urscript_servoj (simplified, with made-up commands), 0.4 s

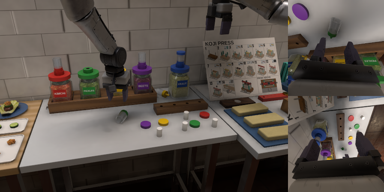R joints -28 -1 -38 137 -19 -114 -53, 160 -60 350, -1 0 -100, -98 17 1, 94. L joints 6 60 -73 94 30 -34 18, 211 379 115, 9 -9 -99, 63 78 -1, 50. Torso joints 701. Base. Camera -560 677 515, 79 -43 -44, -47 -88 0
right: servoj([-0.4804, -0.0189, -0.6659, 2.3945, -0.3264, -1.9963, -0.9324])
right: rq_move(0)
left: servoj([0.1012, 1.0489, -1.2654, 1.6485, 0.5322, -0.6004, 0.3093])
left: rq_move(120)
set_torso([0.701])
set_base([0.000, 0.000, 0.0000])

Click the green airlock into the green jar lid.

right: servoj([-0.4810, -0.0190, -0.6658, 2.3940, -0.3256, -1.9950, -0.9321])
left: servoj([0.1188, 0.9250, -1.3208, 1.4319, 0.5263, -0.4687, 0.1762])
